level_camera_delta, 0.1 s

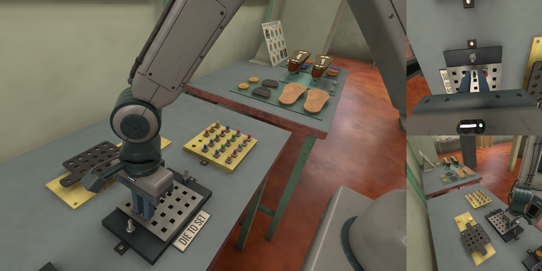R -84 396 306, 0 100 0, -84 0 54, 16. Base. Camera 448, 5 55 83, 100 -9 0

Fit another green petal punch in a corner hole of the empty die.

R500497500500500500505 B500500500
